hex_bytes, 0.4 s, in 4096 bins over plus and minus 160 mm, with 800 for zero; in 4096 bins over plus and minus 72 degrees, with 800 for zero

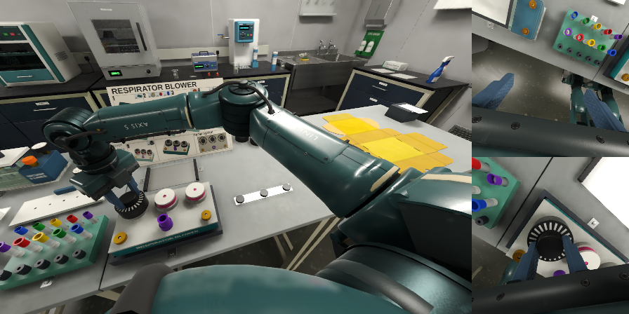R -286 354 242, -1 100 0, 39 1 92, 37. L -531 210 41, 0 100 0, 90 0 43, 110. Base. Head -26 41. Camera 475, 0 66 75, 100 0 0

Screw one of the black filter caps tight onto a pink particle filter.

8067E1801800800800C00800800800800800800000800800800800800
